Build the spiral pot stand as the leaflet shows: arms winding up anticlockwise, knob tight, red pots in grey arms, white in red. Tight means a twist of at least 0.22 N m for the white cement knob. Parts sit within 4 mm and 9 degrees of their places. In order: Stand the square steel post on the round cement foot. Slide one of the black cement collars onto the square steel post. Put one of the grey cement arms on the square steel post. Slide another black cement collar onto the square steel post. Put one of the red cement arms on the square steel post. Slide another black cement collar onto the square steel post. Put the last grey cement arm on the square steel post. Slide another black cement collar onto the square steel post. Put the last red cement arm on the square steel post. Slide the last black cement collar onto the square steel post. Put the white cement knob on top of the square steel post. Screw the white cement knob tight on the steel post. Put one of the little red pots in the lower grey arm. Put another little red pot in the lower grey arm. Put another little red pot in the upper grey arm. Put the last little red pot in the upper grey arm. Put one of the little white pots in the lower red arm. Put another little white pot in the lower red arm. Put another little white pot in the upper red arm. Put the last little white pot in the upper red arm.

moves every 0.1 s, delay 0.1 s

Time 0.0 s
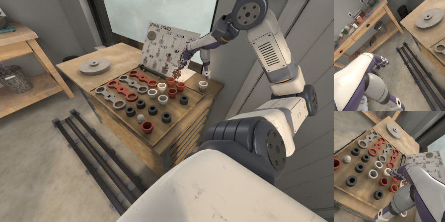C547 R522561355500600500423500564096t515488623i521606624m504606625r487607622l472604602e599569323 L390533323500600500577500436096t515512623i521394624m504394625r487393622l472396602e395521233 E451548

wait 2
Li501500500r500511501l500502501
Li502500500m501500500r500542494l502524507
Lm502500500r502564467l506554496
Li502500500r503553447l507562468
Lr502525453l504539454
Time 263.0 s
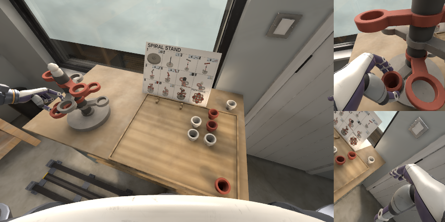C552 R611560294500600500498500600096t515488623i521606624m504606625r487607622l472604602e637567215 L365618347549587494487501401049t515487625i524423626m506423625r490457556l478458551e361562250 E500552

Lt500510499i500488499m500488500r500500503l500501502
Lt500507500i500491500m500487500r500501504l501502505
Lt500504500m500488500r500502507l500501504
Lm500498500r500501504
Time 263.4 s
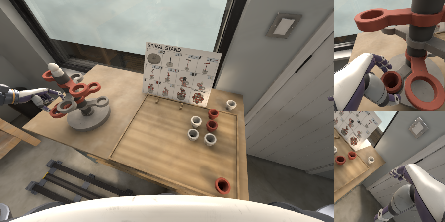C552 R611560294500600500498500600096t515488623i521606624m504606625r487607622l472604602e637567215 L365618347549587494487501401067t515495624i524413625m506412625r490458558l478459553e361563250 E500552

L500499500t500499500m500502500r500499503l501502503
Lm500504500r500500502l501502503
Lr500500502l501501503
hold
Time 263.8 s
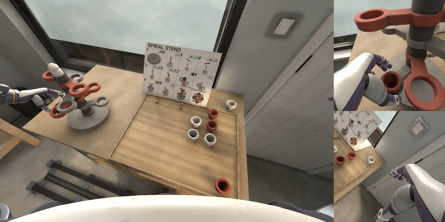C552 R611560294500600500498500600096t515488623i521606624m504606625r487607622l472604602e637567215 L365618347549587494487500401069t515495624i524411626m506410625r490458563l479462557e361563250 E500552

L500499500r500500502
L498498500
L490489498r500501501l500500501
L481480496r500501501
L474473495
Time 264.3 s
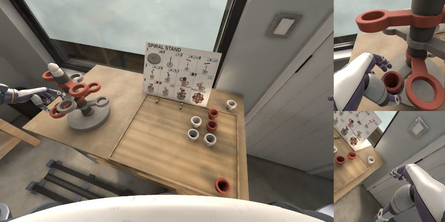C552 R611560294500600500498500600096t515488623i521606624m504606625r487607622l472604602e637567215 L364617347549587494487500401068t515495624i524411626m506412625r490459566l479461559e361562250 E500552

L472471494
L472468493
L474465493500501500500
L482460491501502501500
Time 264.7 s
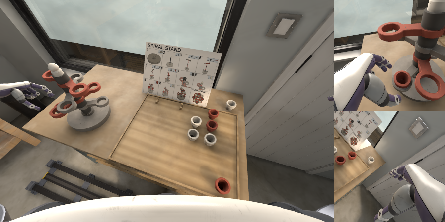C552 R611560294500600500498500600096t515488623i521606624m504606625r487607622l472604602e637567215 L354606344549587494487501401068t515495624i524411626m506412625r490460566l479461560e361560251 E500552

L492454490502503502500
L508449489504505504500
L523448488505506504500
L536450488505507505500
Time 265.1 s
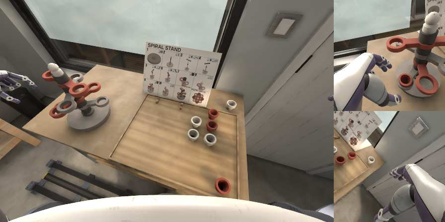C552 R611560294500600500498500600096t515488623i521606624m504606625r487607622l472604602e637567215 L350589341546588495484503401068t515495624i524411626m506412625r490460566l479461560e360556249 E500552

L541451489505507505500
L543453489506507505500
L543453489506507504500
L543453489506507504500
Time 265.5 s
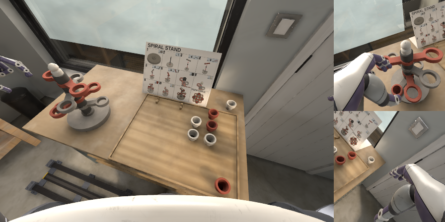C552 R611560294500600500498500600096t515488623i521606624m504606625r487607622l472604602e637567215 L364571337539592497474508404068t515495624i524411626m506412625r490460566l479461560e358551240 E500552

L543452489505507504500
L543452489505507505500
L544453489505508505500
L546456489506508505500e503499515
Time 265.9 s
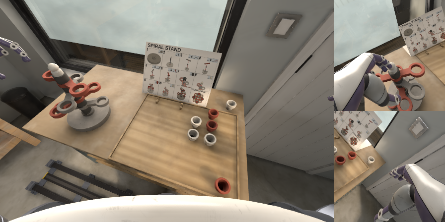C552 R611560294500600500498500600096t515488623i521606624m504606625r487607622l472604602e637567215 L382551332532595501464513408068t515495624i524411626m506412625r490460566l479461560e358549241 E500552

L550460490507509505500e504498518
L555468490507509506500e504498519
L559478490507510506500e505497521
L562491492508510507500e504499520
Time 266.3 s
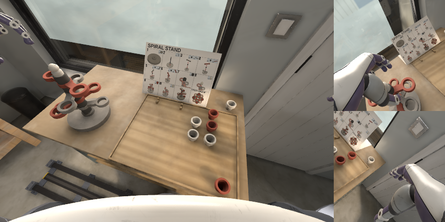C552 R611560294500600500498500600096t515488623i521606624m504606625r487607622l472604602e637568215 L398538329526596506454518413068t515495624i524411626m506412625r490460566l479461560e359549246 E500552

L560500493508510506500
L541504496505507504500
L518502498
hold
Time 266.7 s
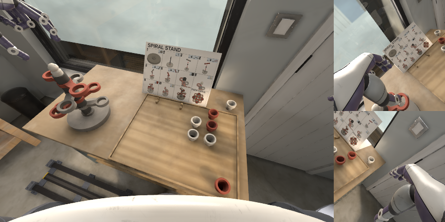C552 R611560294500600500498500600096t515488623i521606624m504606625r487607622l472604602e637567215 L419536327519598512442521421068t515495624i524411626m506412625r490460566l479461560e360548253 E500552

hold
hold
L521510499503503502500
L543520498506507505500
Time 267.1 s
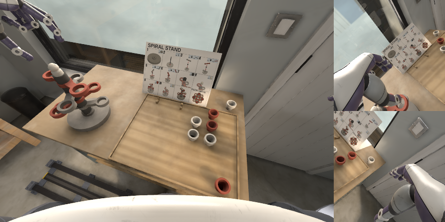C552 R611560294500600500498500600096t515488623i521606624m504606625r487607622l472604602e637567215 L420536327519597512442521421068t515495624i524411626m506412625r490460566l479461560e361549254 E500552

L559530497507509507500
L559531497507509507500
L557533497507509506500
L556533497508509506500
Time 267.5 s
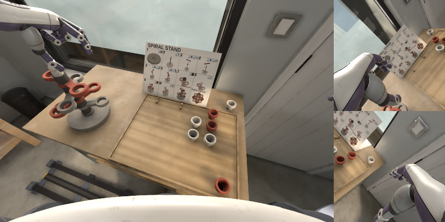C552 R611560294500600500498500600096t515488623i521606624m504606625r487607622l472604602e637567215 L438545327513598518433522429068t515495624i524411626m506412625r490460566l479461560e362550260 E500552

L556533497508509506500e516507534
L557533498508509506500
L556533498507509506500
L556533498507509506500
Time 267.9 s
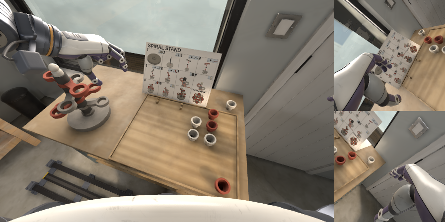C552 R611560294500600500498500600096t515488623i521606624m504606625r487607622l472604602e637568215 L459558326507596526424522439068t515495624i524411626m506412625r490460566l479461560e368554273 E500552

L556533497507509506500
L556533497507509506500
L556533497507509506500
L556533497508509507500
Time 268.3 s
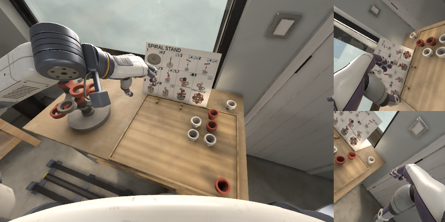C552 R611560294500600500498500600096t515488623i521606624m504606625r487607622l472604602e637568215 L480570326503594534415520451068t515495624i524411626m506412625r490460566l479461560e381560290 E500552

L556533497508509506500e550514535
L556533497508509506500
L556533498507509506500
L555532497507509506500
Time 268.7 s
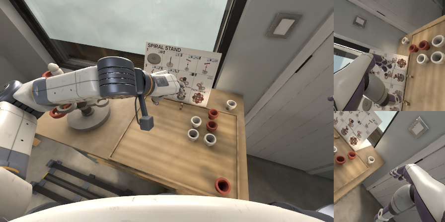C552 R611560294500600500498500600096t515488623i521606624m504606625r487607622l472604602e637567215 L501582326499590543409517463068t515495624i524411626m506412625r490460566l479461560e400565304 E500552

L556533497507510506500
L555533497508510506500
L555534498508509506500
L555533498508509506500e553509507
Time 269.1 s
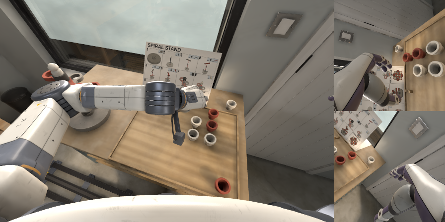C552 R611559294500600500498500600096t515488623i521606624m504606625r487607622l472604602e637567215 L525596326497585552403510477068t515495624i524411626m506412625r490460566l479461560e426572313 E500552

L555534498507509506500
L554533498507509506500
L550536502506508506500
L543536507506507505500
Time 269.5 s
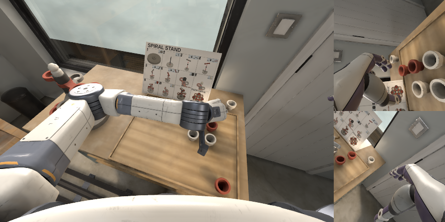C552 R611560294500600500498500600096t515488623i521606624m504606625r487607622l472604602e637567215 L543607325496581559401504488068t515495624i524411626m506412625r490460566l479461560e441575314 E500552

L527535514504505503500e521523490
L511530518e505525490
L500519515
L498508509
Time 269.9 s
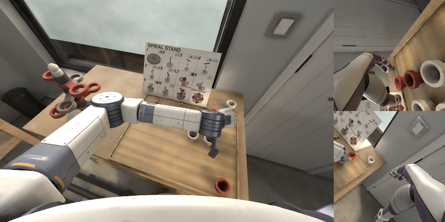C552 R611560294500600500498500600096t515488623i521606624m504606625r487607622l472604602e636567215 L555620329496577564400499495068t515495624i524411626m506412625r490460566l479461560e451582311 E500552

hold
hold
hold
L500510500
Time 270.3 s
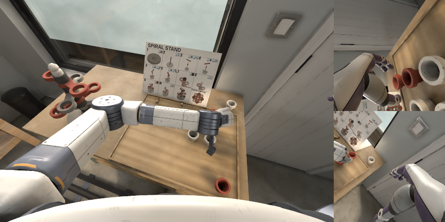C552 R611560294500600500498500600096t515488623i521606624m504606625r487607622l472604602e637568215 L555622332497577564400500495068t515495624i524411626m506412625r490460566l479461560e451583311 E500552

L500519500
L499527499e499522490
L500526500e498527486
L499524499e498524487
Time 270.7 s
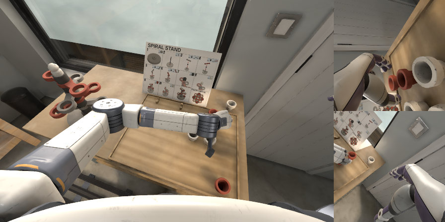C552 R611560294500600500498500600096t515488623i521606624m504606625r487607622l472604602e637567215 L555629331497577564400500495068t515495624i524411626m506412625r490460566l479461560e450590308 E500552

L500518500
L499510500500500500500
hold
hold
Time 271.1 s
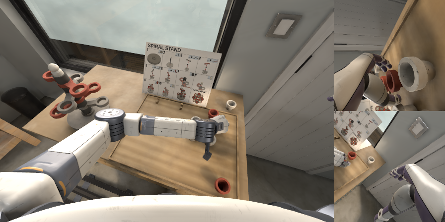C552 R611560294500600500498500600096t515488623i521606624m504606625r487607622l472604602e637568215 L555635331497577564400500495068t515495624i524411626m506412625r490460566l479461560e450594305 E500552

L501500500
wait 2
Lt500495500i500504500m500505500
hold
Li500504500m500505500
Lt500496500i500504500m500505500
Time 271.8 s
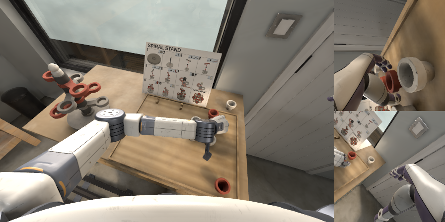C552 R611560294500600500498500600096t515488623i521606624m504606625r487607622l472604602e637568215 L555635331497577564400500495062t515491624i524414626m506415625r490460566l479461560e450594305 E500552

Lt500496500i500504500m500505500
Lt500496500i500504500m500505500
Lt500496500i500505500m500505500
Lt500501500i500505500m500505500
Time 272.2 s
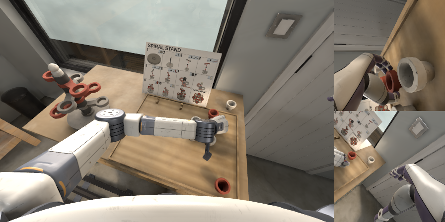C552 R611560294500600500498500600096t515488623i521606624m504606625r487607622l472604602e637568215 L555635331497577564400500495053t515488624i524419626m506421625r490460566l479461560e450594305 E500552

Li500505500m500499500
Lt500499500i500501500m501500500
Lt501490499i500502499m500502499r500500499l500499499
Lt501483498i499505499m500507498r500500497l501500497
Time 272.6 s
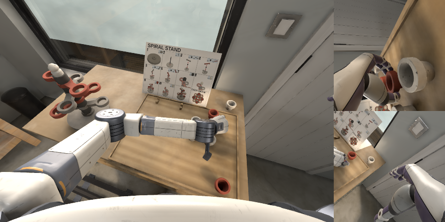C552 R611560294500600500498500600096t515488623i521606624m504606625r487607622l472604602e637568215 L555635331497577564400500495052t515489624i524423626m506422625r490460566l479461560e450594305 E500552

Lt501481497i499508499m500509498
Lr500500497l501499497
L500492500t501482498i499510499m500510498r500500497l501499497
L499478500
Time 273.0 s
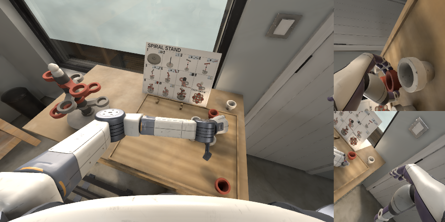C552 R611560294500600500498500600096t515488623i521606624m504606625r487607622l472604602e637568215 L555635331497577564400500495048t515485624i524422625m507423625r490460563l479461557e450594305 E500552

L490466502500497500500r500500497l500500498
L475465505500493500500t501482497r500500497l500500498
L459470509500488500500
L448478512500485500500r500499497l500499498e466493504
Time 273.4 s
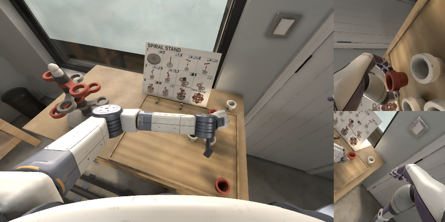C552 R611560294500600500498500600096t515488623i521606624m504606625r487607622l472604602e636568215 L551625332495577564400500491048t515486625i524423625m507423625r490460560l479460554e447590308 E500552

L443483513500483500500e463494502
L441485514500483501500
L442485514500483501500
L442485514500483501500t500482497r500499499l500499499
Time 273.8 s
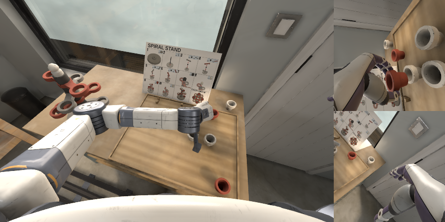C552 R611560294500600500498500600096t515488623i521606624m504606625r487607622l472604602e637568215 L530618336482577561404501471047t515485624i524423625m507423625r490459557l479459552e434588308 E500552

L441486514500482500500
L440487514500482501500e463492494
L440488514500482501500r499499499e463491493
L440488515500482501500e463490491
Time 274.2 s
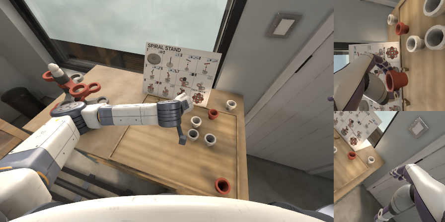C552 R611560294500600500498500600096t515488623i521606624m504606625r487607622l472604602e637568215 L507612341469577556413500451047t515485624i524423625m507423625r490458556l478458551e419586306 E500552

L440490514500482500500e463492488
L440491515500482500500
L440494514500483501500
L439495515500482501500
